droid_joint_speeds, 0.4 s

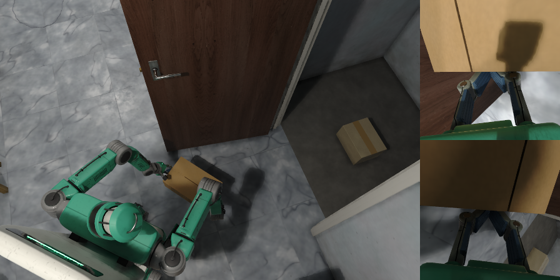R joints 83 -1 -9 92 -29 51 -57, 478 -282 284, 55 28 -79, 83 -12 54, 0. L joints 82 -13 6 74 -25 28 -68, 530 53 284, 46 -42 -79, -83 11 -54, 0. Torso joints 12. Base. Camera -12 -473 2311, 37 17 -91, 42 -91 0

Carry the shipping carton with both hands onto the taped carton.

[0.00, 0.00, 0.00, 0.01, 0.00, 0.00, 0.00, 1.00, 0.00, 0.00, 0.00, 0.01, 0.01, 0.01, 0.00, 1.00, 0.000, 0.179, -0.041, -0.182]
